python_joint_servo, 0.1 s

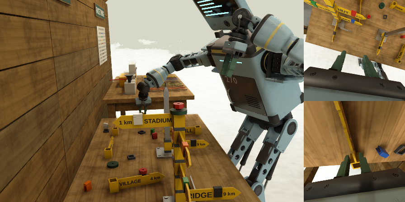R joints 87 77 -90 79 70 -65 111, 409 -651 56, -5 -30 -95, 98 -18 0, 25. L joints 120 63 -57 121 100 -107 41, 430 296 454, 27 -9 -96, -30 -95 1, 47. Torso joints 410. Base. Camera 1137 1162 610, -39 -89 -23, -91 41 -4
right.servo_j([1.511, 1.342, -1.577, 1.373, 1.223, -1.134, 1.945])
right.gripper.move(0.025)
left.servo_j([2.101, 1.103, -0.993, 2.105, 1.746, -1.876, 0.723])
left.gripper.move(0.047)
torso.move(0.410)
base.move(0.000, 0.000, 0.000)

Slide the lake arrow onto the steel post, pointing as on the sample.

right.servo_j([1.468, 1.306, -1.584, 1.315, 1.225, -1.078, 1.940])
